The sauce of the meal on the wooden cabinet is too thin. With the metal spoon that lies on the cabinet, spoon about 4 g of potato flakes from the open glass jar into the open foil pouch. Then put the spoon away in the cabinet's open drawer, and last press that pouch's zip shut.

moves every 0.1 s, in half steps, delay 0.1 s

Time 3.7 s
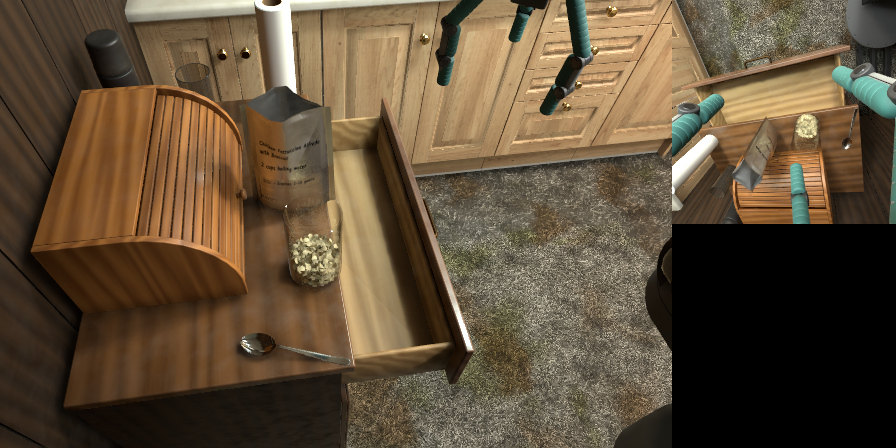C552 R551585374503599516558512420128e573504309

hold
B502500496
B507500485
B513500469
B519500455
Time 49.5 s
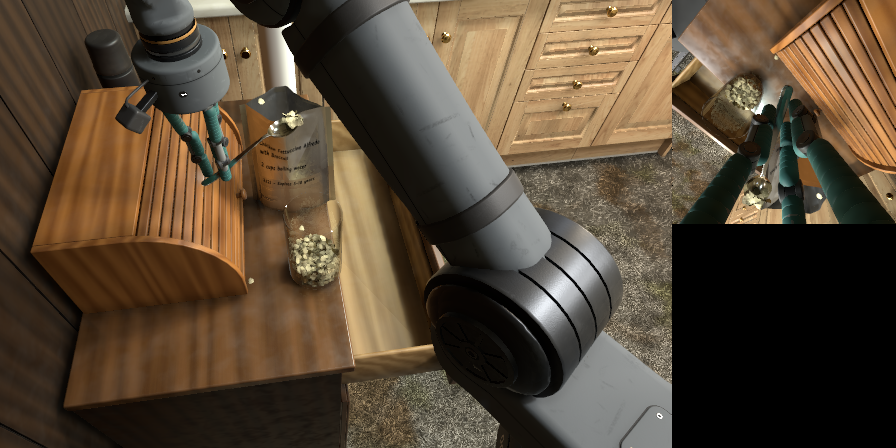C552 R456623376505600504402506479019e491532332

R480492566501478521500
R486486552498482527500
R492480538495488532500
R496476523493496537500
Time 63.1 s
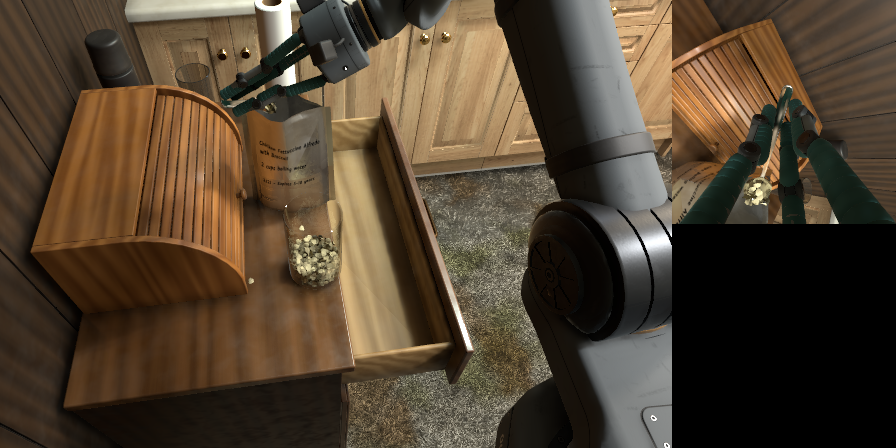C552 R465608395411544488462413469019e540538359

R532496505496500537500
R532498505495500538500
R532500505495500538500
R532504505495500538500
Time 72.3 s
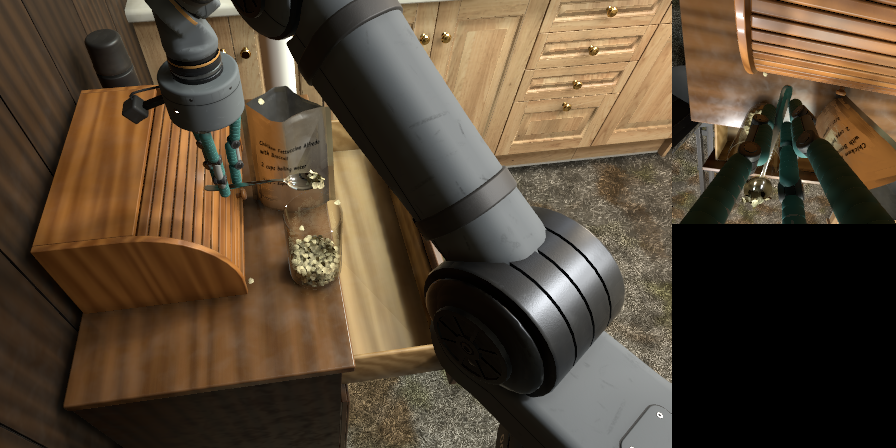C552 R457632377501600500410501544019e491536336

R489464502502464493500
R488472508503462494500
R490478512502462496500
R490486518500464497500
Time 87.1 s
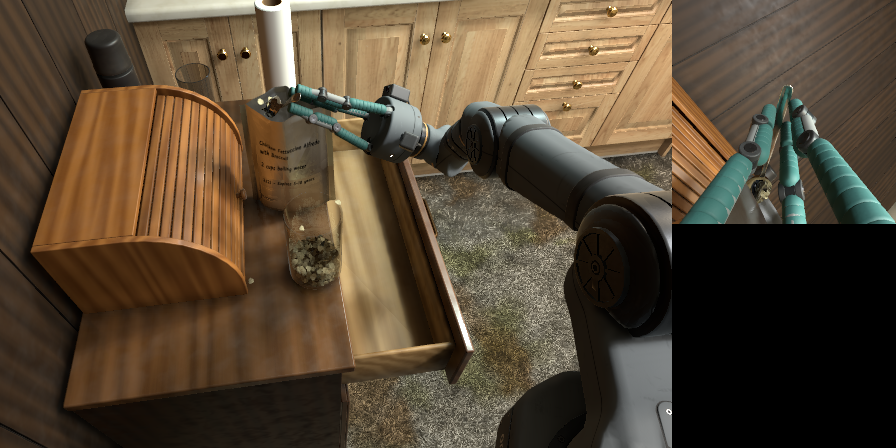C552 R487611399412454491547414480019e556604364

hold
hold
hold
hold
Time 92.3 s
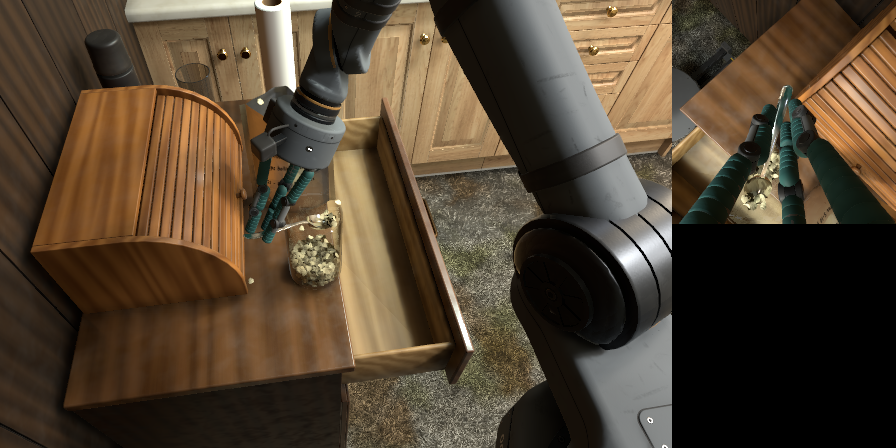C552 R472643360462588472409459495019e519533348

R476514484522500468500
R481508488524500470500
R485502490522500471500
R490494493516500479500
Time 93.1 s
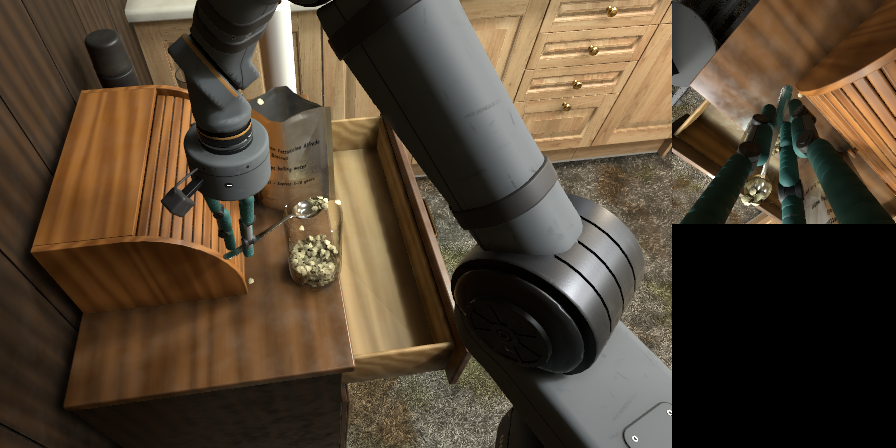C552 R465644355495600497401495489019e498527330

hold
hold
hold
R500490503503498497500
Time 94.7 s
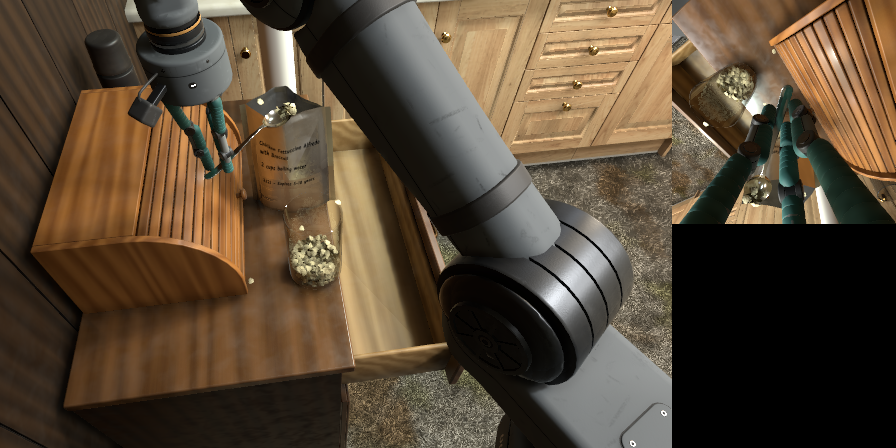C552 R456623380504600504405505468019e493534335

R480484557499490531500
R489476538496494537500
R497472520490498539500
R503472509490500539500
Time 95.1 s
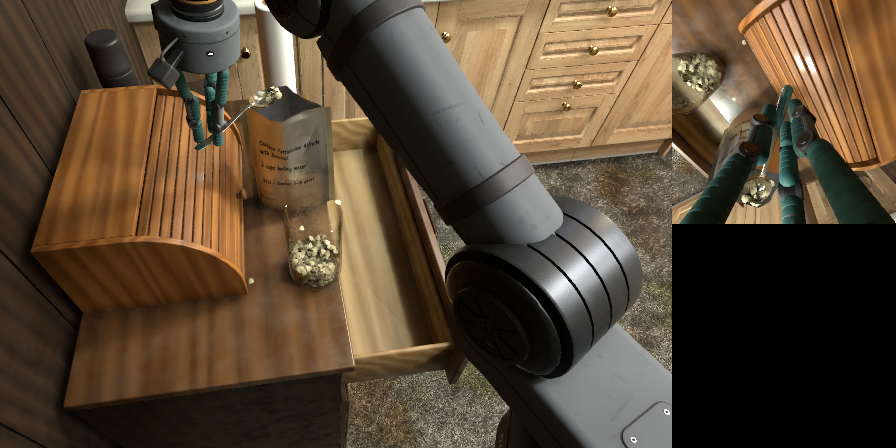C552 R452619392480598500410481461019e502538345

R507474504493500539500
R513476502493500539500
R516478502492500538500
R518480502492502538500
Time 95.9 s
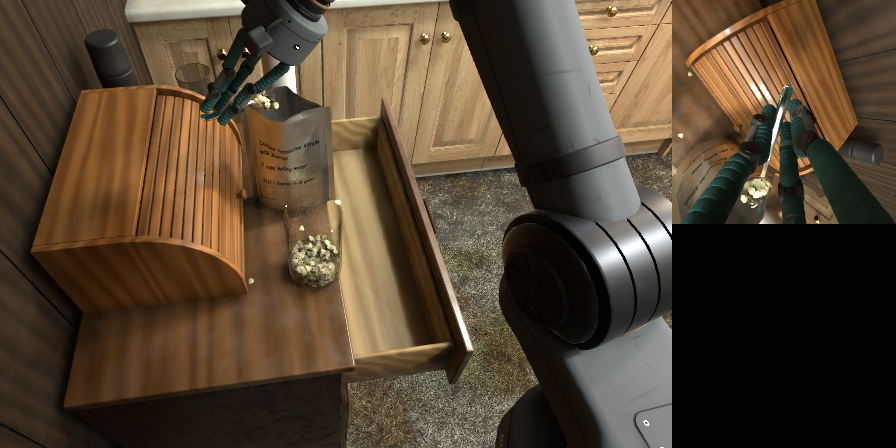C552 R457611393432573491434434465019e527531351

R527490505495500538500
R530490505495500538500
R528492504495500538500
R528492504495500538500
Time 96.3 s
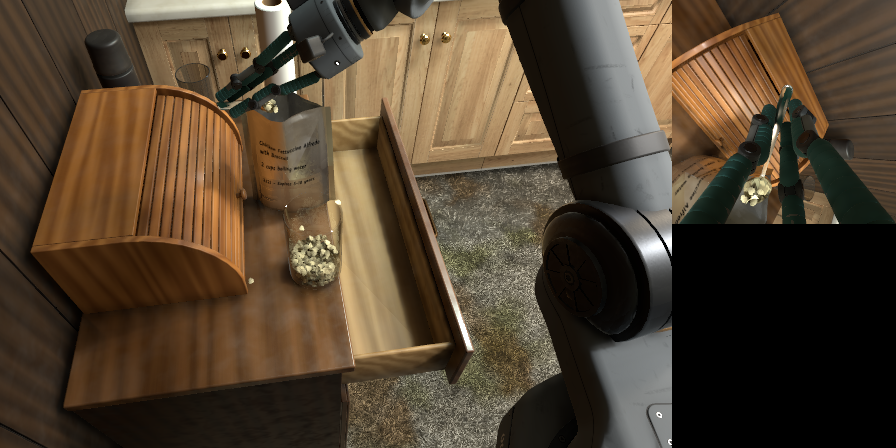C552 R464608395412547489458415468019e542538359

R530494505495500538500
R534496507495500538500
R532498505495500538500
R532502505495500538500
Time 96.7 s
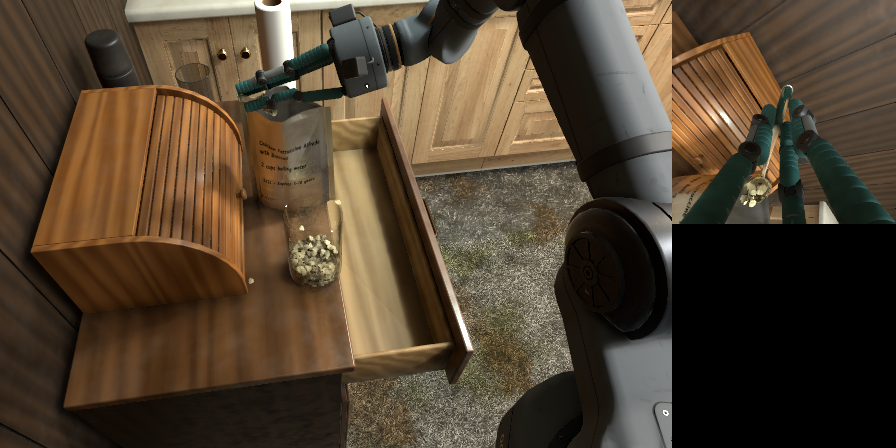C552 R471607396403519487485405472019e550552366

R531504504496500537500
R532504505496500537500
R532506505495500538500
R532508505495500538500
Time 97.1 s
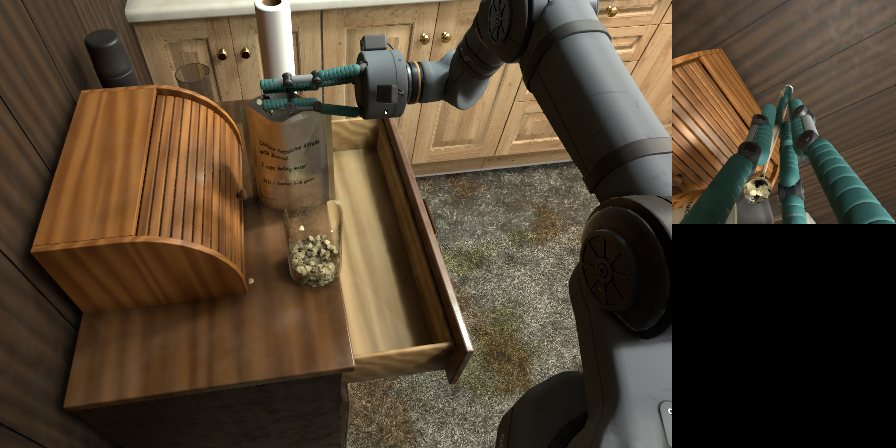C552 R478608397401491487512404475019e555572370

R530510505495500538500
R527512505495502535500
R524514505493504534500
R518510505495504527500
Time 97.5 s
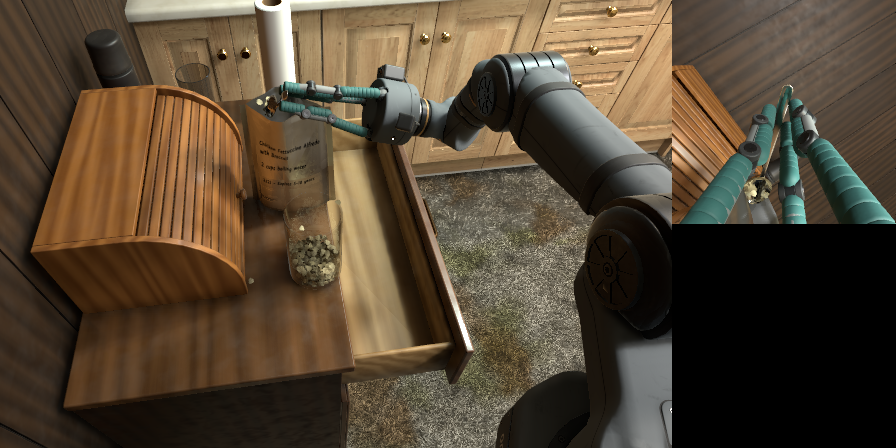C552 R484610398406467488535409478019e557590368

R513506502497502517500
hold
hold
hold
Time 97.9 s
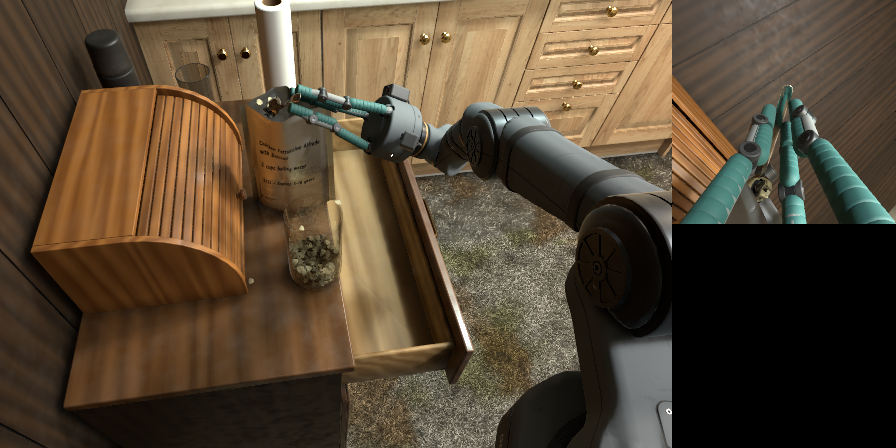C552 R487611399412454490547414480019e556604364

R500500500501500501500
hold
hold
hold
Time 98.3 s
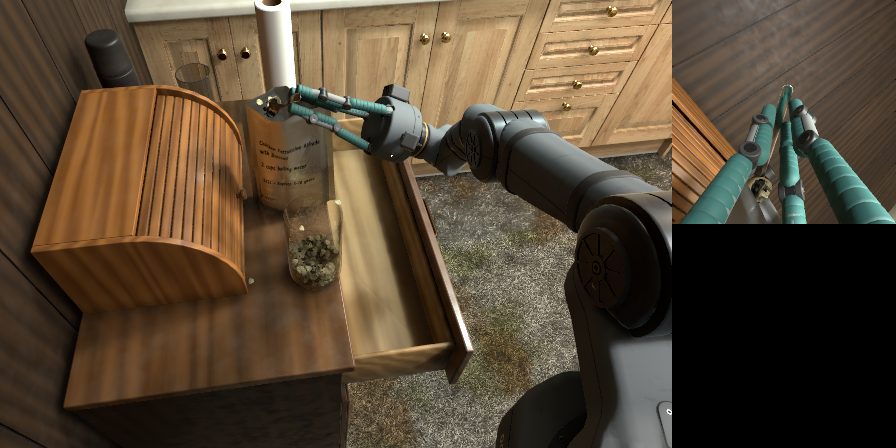C552 R487611399412454490547414480019e556605364

hold
hold
hold
hold
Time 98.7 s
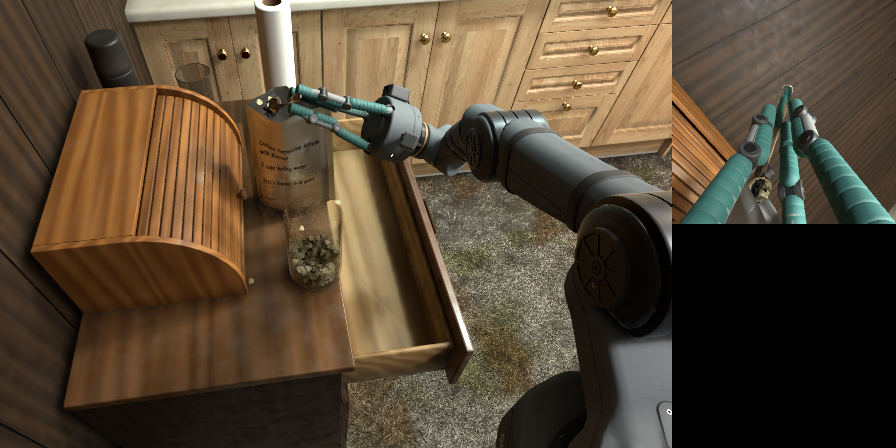C552 R487611399412454490547414480019e556605364

hold
hold
hold
hold
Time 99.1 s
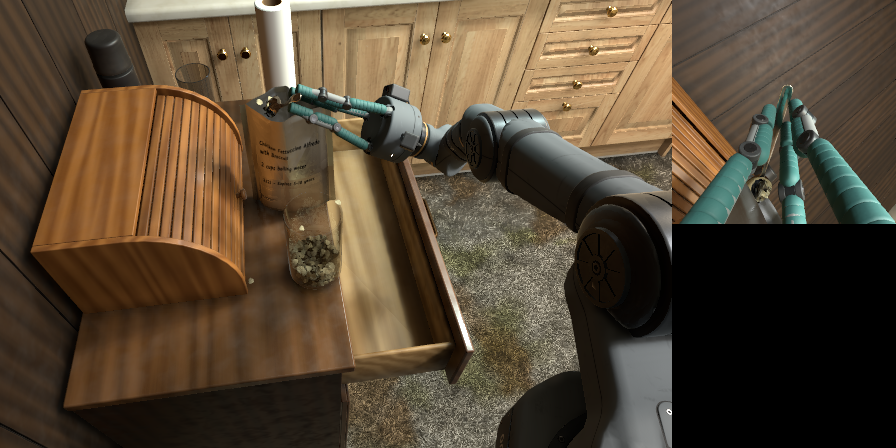C552 R487611399412454490547414480019e556605364

hold
hold
R500486500500498494500
R501472499500496489500
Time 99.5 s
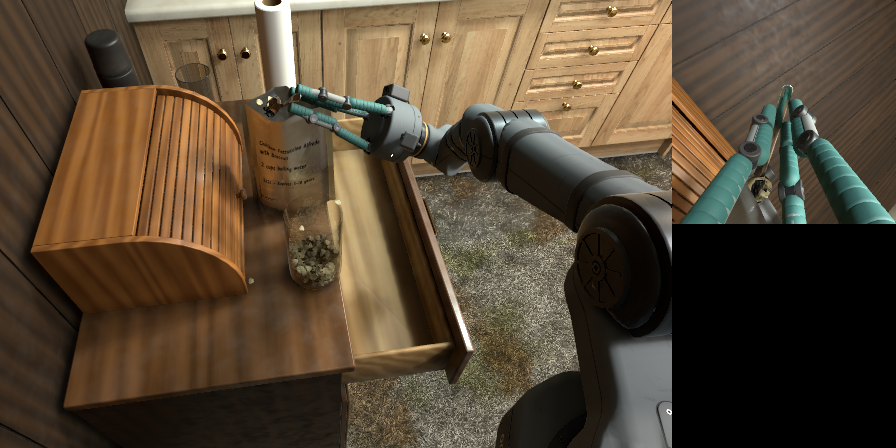C552 R487611399412454490547414480019e556605364

R506462495503492480500
R510460490507488472500
R513464491508486468500
R516472491507484466500
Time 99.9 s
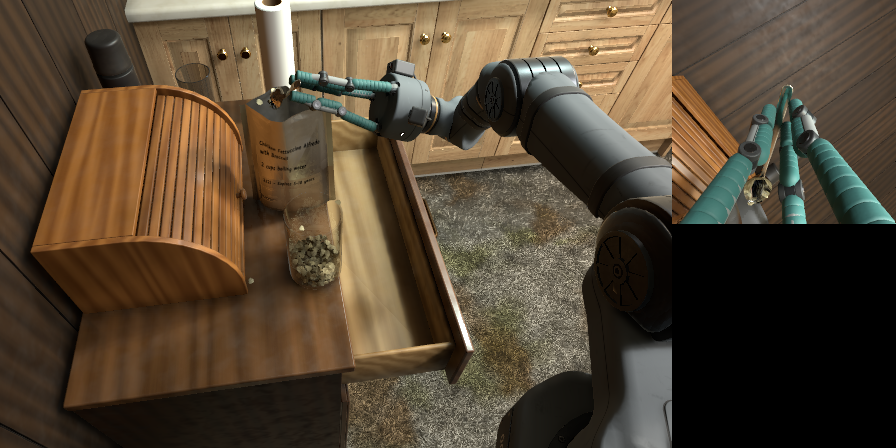C552 R488604398407467485535409480019e560586369

R517480492508484468500
R516482491510486466500
R517486489510486466500
R519488491511486468500
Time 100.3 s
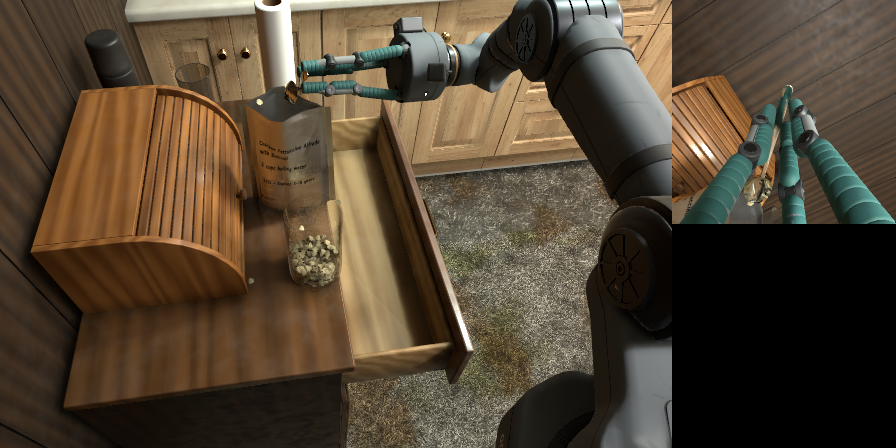C552 R491599396404493473513403477019e564568369

R519492491512486469500
R519494491514486468500
R519494491514486468500
R520494489514486468500
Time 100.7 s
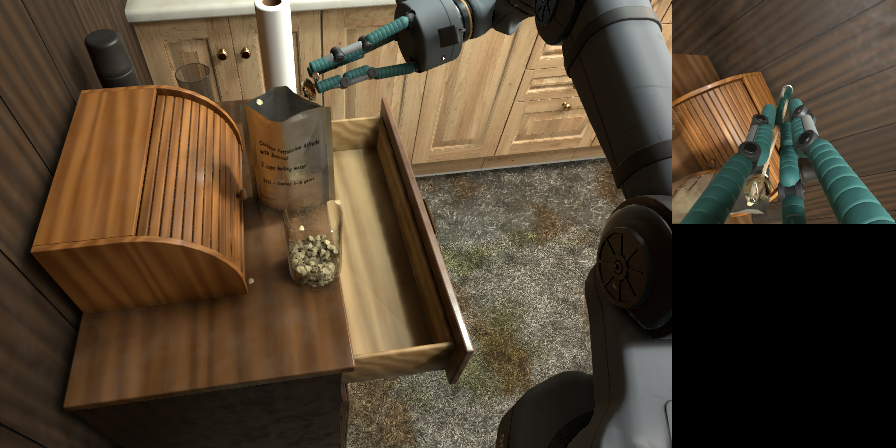C552 R496597394409520464491405469019e564557367

R520496489515486469500
R522498491515486469500
R522500491515486469500
R520500489516484471500
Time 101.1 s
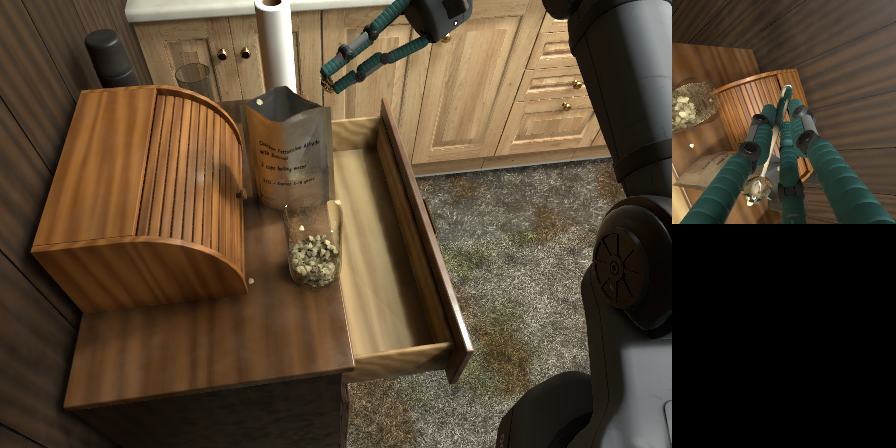C552 R501596392421545459473414457019e562549365

R520502489518484472500
R522504491519486471500
R523504492519486471500
R523506492519486471500
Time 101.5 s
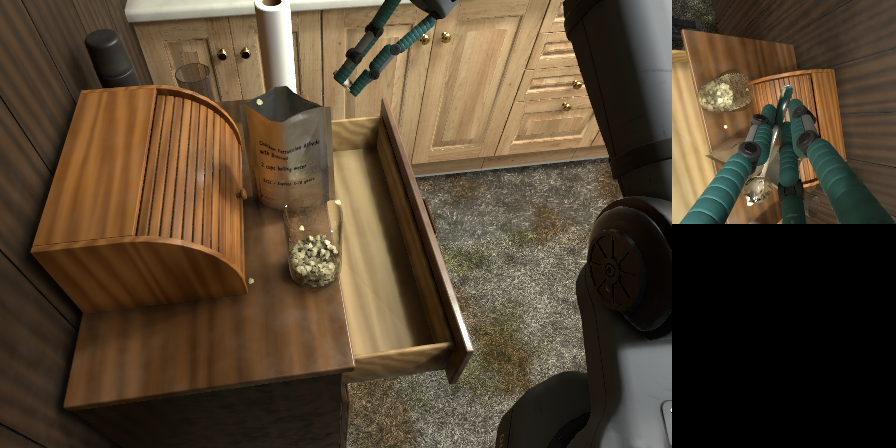C552 R506597390438567459460428443019e557542362

R523512492521486472500
R523514492521486472500
R526518492524486472500e487468468
R526524492525486474500e490466463
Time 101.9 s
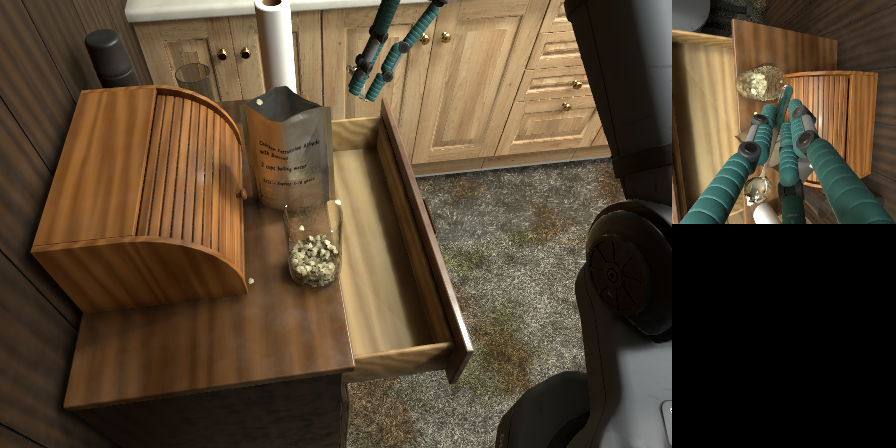C552 R511599388458584466454448428019e553534356

R526532492523486475500
R524540494523486475500
R524554494525486474500
R527570494525488477500
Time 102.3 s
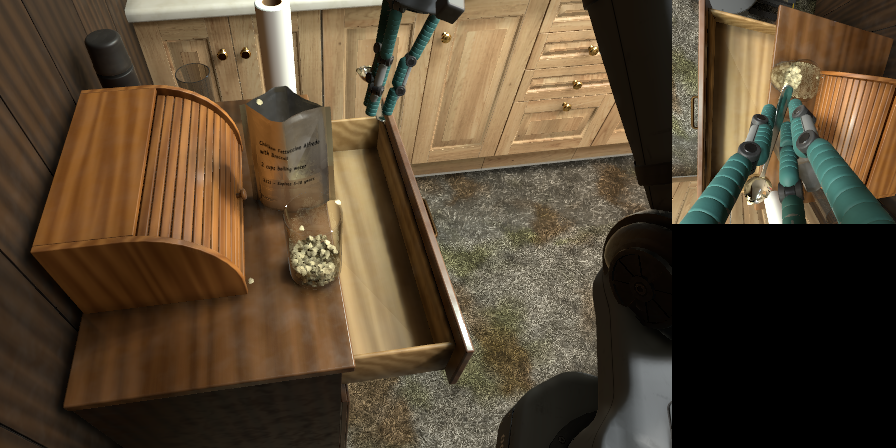C552 R516606387479595479454471416019e550527347

R524586494522490482500
R520598495517490486500
R514606498513494491500
R510606499509496495500
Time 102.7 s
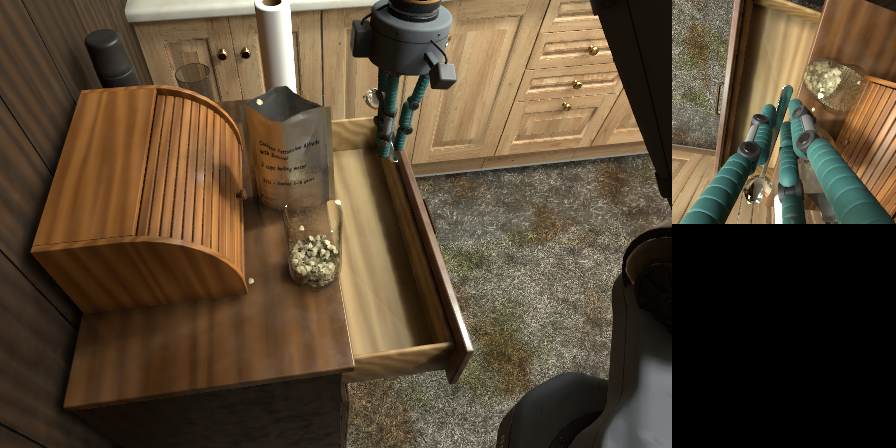C552 R521625385495600493459492409019e548526343

R508604500506498497500
R507606499504498499500
R507606499504498499500e478552535
R507606499504498499500
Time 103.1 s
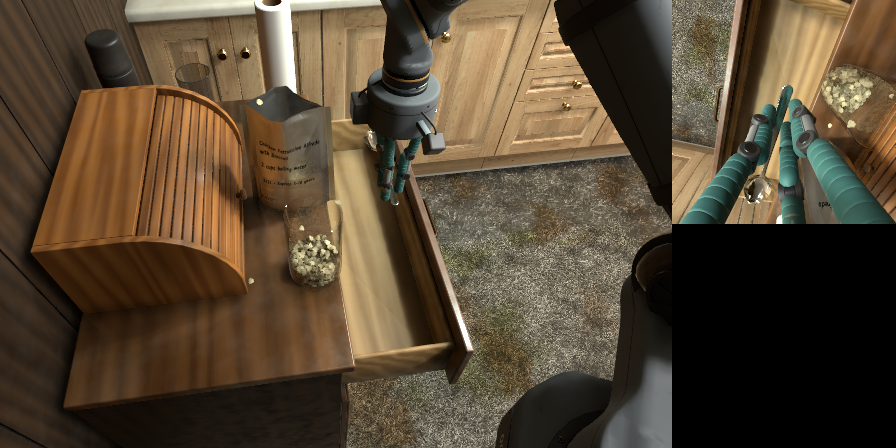C552 R523649385498600497461497408019e545536348

R506606500504500499500
R506606500504500499500
R504606502
R501606501
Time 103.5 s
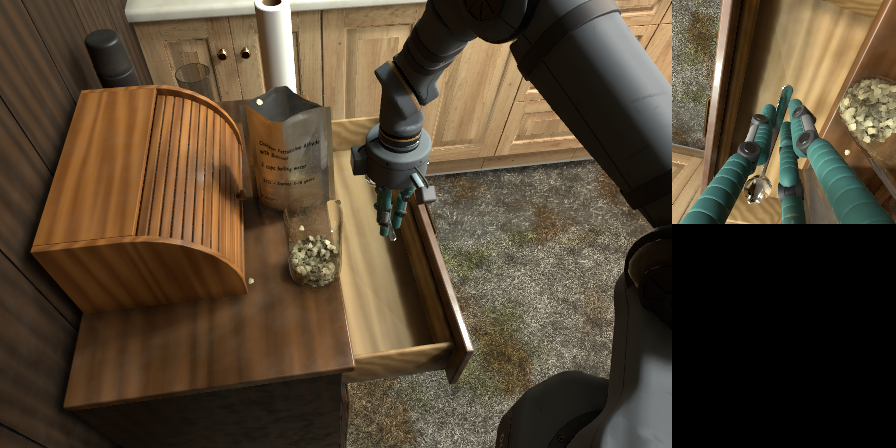C552 R525672384500600499461499408019e540550355

R500606503
R500604503
R499600501
R499600501
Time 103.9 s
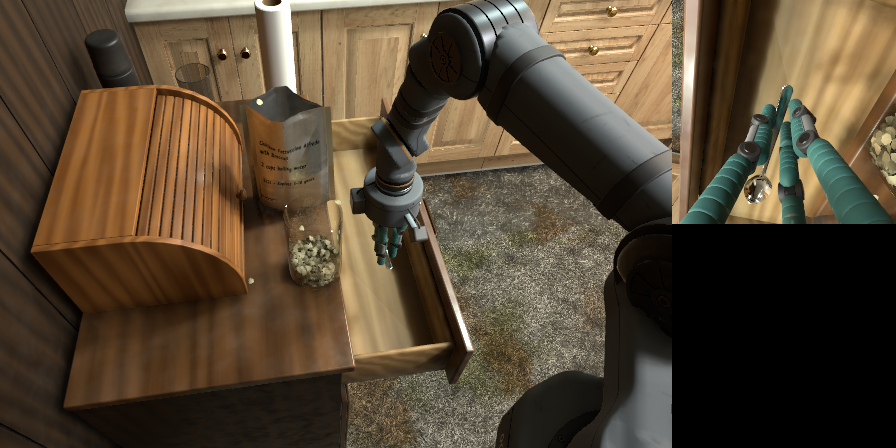C552 R525696384500600499461499408019e537570360

R500596503
R500590503
R500580503
R501572501
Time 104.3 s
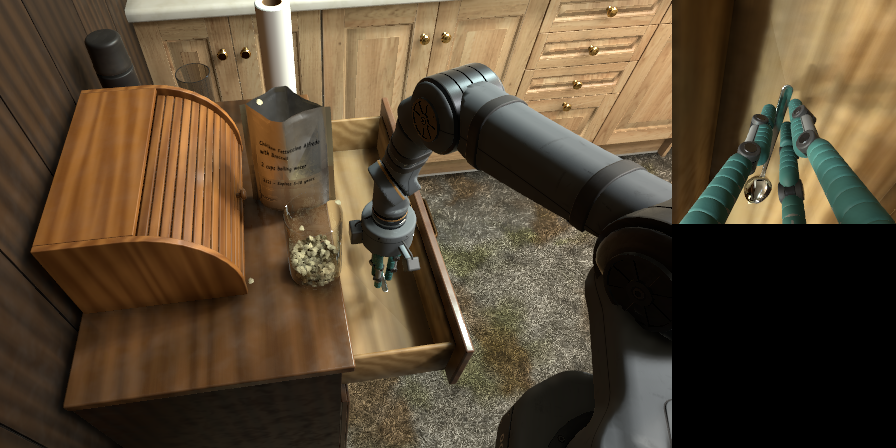C552 R525717384500600499461499408019e536590361

R500558503
R500542503
R499526501
R499514501
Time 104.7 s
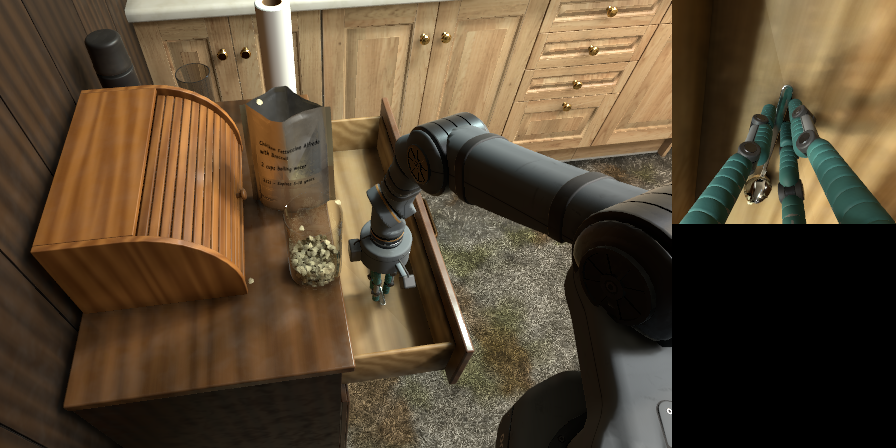C552 R525731384500600499461499408019e536605358

hold
R501504499
hold
hold
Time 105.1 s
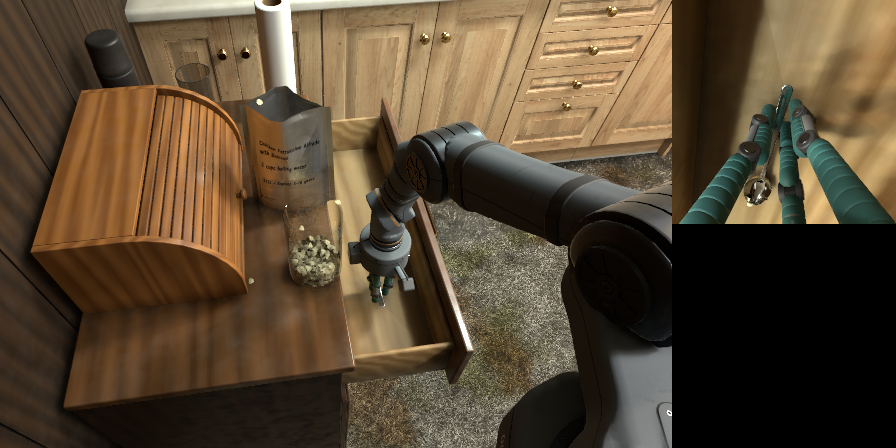C552 R525732384500600500461500408019e536606358

R501504499500500500519
hold
hold
hold
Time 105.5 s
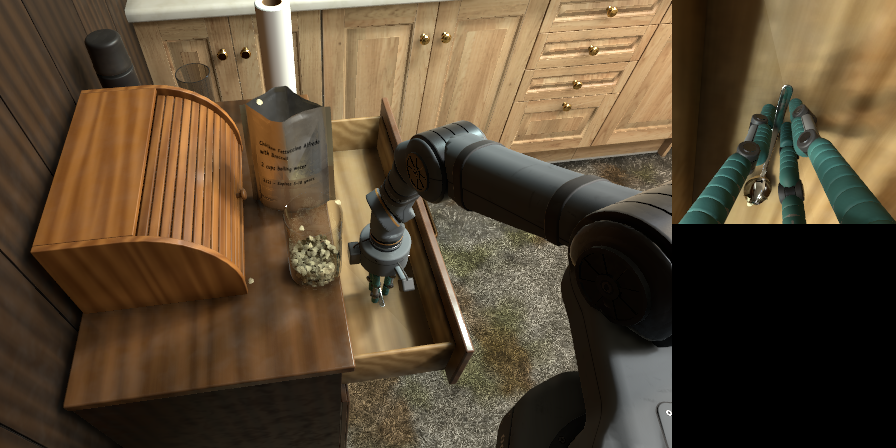C552 R525732384500600500461500408022e536606358

hold
hold
hold
hold
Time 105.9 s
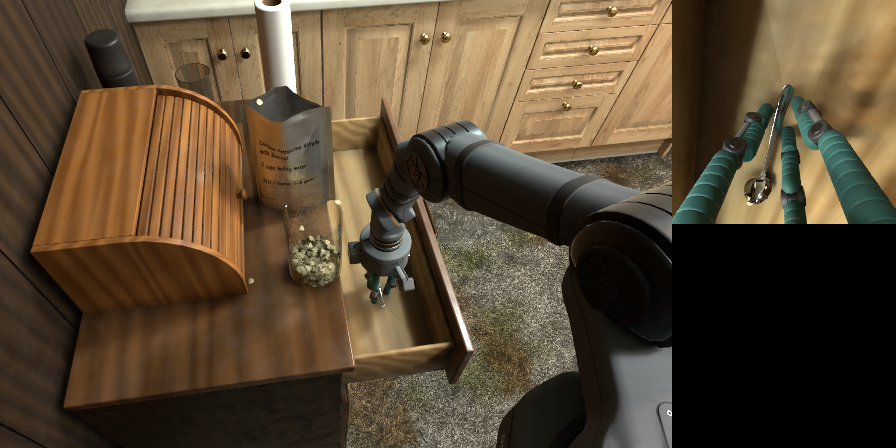C552 R525732384500600500461500408036e536606358

R501496499e506498497
R501484499
R501460499
R500438500
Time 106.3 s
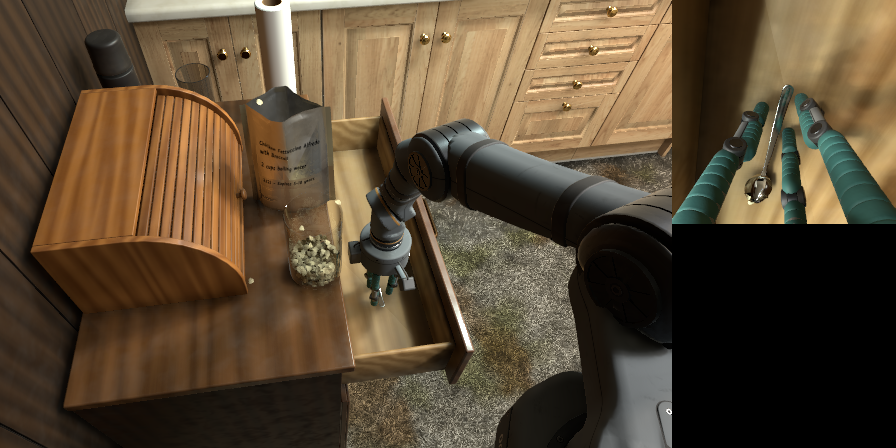C552 R525730384500600500461500408038e536605358

R500422500
R500412500
R500404500
R500400500
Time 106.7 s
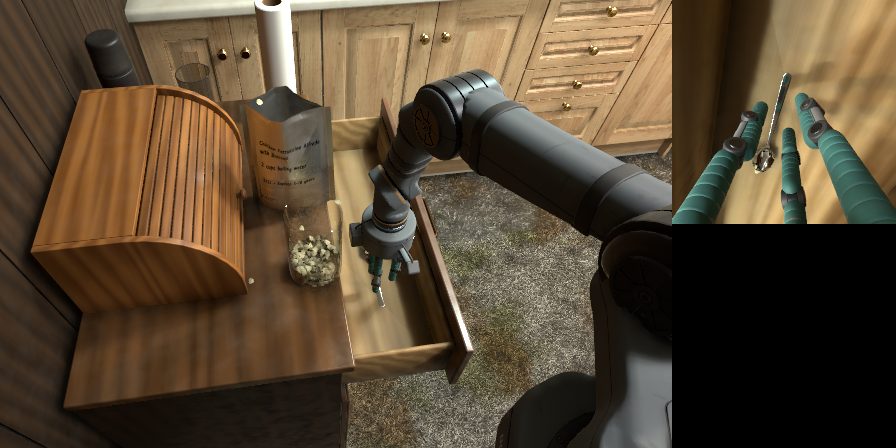C552 R525714384499600501461501408038e536587360

R500398500
R497398500499498499506
R493398504500496500500
R488398508501496499512e506416475
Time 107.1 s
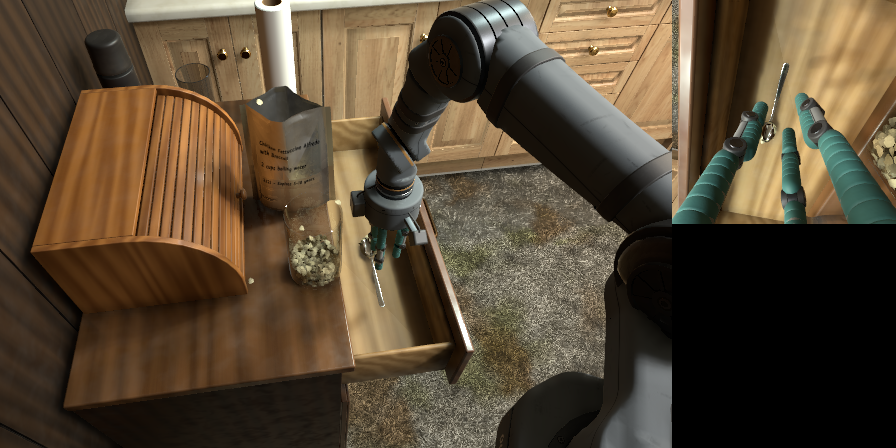C552 R525691384499600501462501408039e537565359

R486398511503494500500e509424472
R483398514503492500511
R480398516504490502500
R477402516506490500514
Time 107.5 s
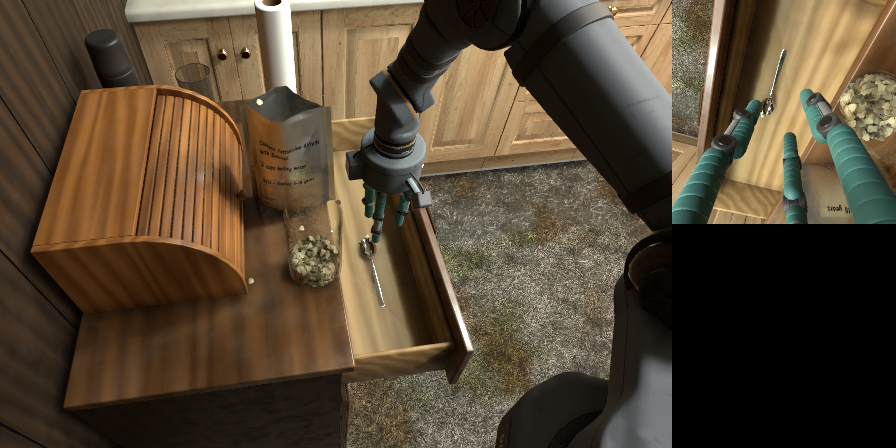C552 R521669387499600504466504406054e539547353

R475402518506490500500
R472402520506490500517
R467404523507488502500
R462408527507488502520
